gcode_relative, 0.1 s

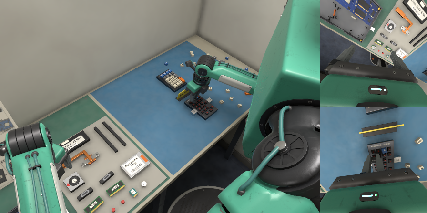R 338 -348 63, 9 -4 -100, -41 -91 0, 14. L 560 310 256, 0 0 -100, 0 -100 0, 110. Base. Camera 214 486 943, 21 -62 -76, -92 -39 6

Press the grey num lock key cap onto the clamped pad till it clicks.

T1 G91 G1 X0.1 Y0.0 Z-0.8 A0.0 B0.0 C0.0 S0.0
